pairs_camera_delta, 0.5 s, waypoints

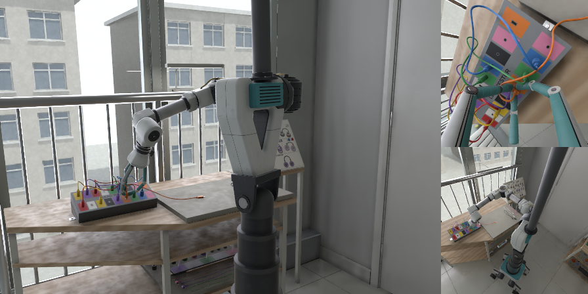R -380 183 1493, -40 84 38, 53 54 -65, 6, tips 0 -9 198, 9 4 199, -8 3 199. Base. Camera 533, -1 -98 -18

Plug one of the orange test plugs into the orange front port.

position x=+0 y=+11 z=+4 rotation rx=+0.0 ry=+0.0 rz=-0.1 grip=-2 thumb thumb_x=+0 thumb_y=+12 thumb_z=-5 index index_x=-19 index_y=-9 index_z=-8 middle middle_x=+17 middle_y=-9 middle_z=-7 | base forward=+0 left=+0 turn_left=+0.0
